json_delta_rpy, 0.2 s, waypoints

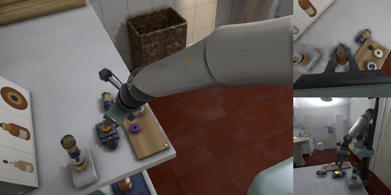R 443 463 87, 43 36 -83, 64 -76 0, 34. Camera -20 505 636, 65 -22 -73, -39 -92 -6

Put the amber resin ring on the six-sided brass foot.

{"arm": {"position": {"x": 14.5, "y": 20.5, "z": -0.1}, "rotation": {"roll": 0.4, "pitch": -0.3, "yaw": -3.5}, "grip": 0.00}}
